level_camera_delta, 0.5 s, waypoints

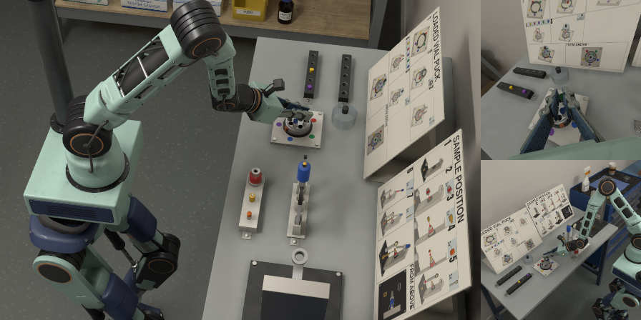R 193 1446 1366, 76 57 33, 40 0 -92, 11. Base. Camera 1536, 1 77 64, 100 -2 0

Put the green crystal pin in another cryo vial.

R501515501500500500489
